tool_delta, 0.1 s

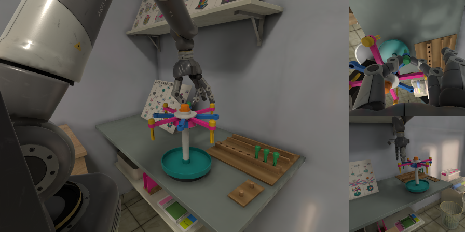R 53 195 733, 5 100 3, 92 -6 40, 14, tips 0 -21 175, 30 95 177, 0 16 177, -30 95 176. Base. Camera 444, -1 33 94, 100 4 0

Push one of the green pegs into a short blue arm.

R501500503500500500486t500525488i500500500m500463479r500500500 B500500500
